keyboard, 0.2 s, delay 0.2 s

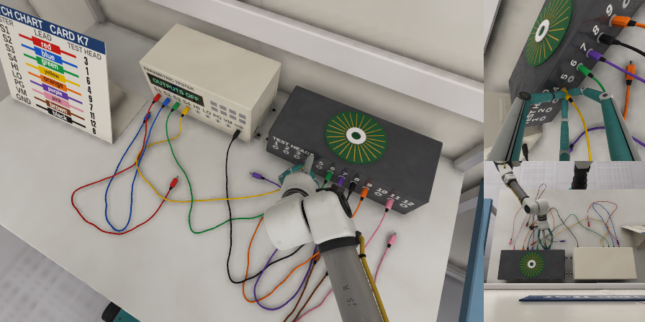R 171 664 319, 31 65 70, -26 76 -59, 9, tips 0 -3 196, 11 8 199, -12 8 199. Base. Camera 724, 0 89 45, 100 0 0

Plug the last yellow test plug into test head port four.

> a7 r14 s11 q2 z14 thumb 0 -12 2 index 7 3 1 middle -8 4 1
